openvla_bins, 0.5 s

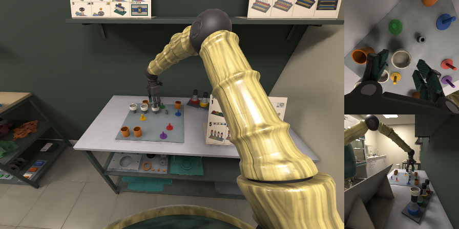R -128 -88 931, 0 77 64, 52 55 -65, 72. Base. Head -13 40. Camera 644, 0 -76 -64

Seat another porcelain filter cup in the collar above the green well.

128 131 131 128 128 128 163 128 128 128 128 128
